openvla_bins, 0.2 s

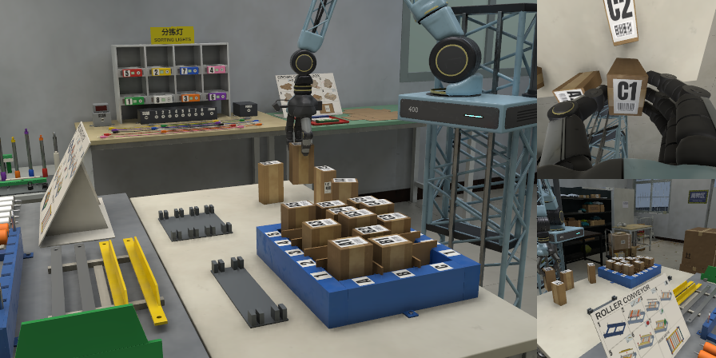R 113 -108 1904, 1 97 25, -19 -24 95, 53, tips 0 -39 175, 30 37 178, 0 37 178, -30 37 178. Camera 548, -2 -97 -25

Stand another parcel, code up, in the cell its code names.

131 92 107 128 127 127 64 128 128 128 128 128 128 128 128 128 128 128 128
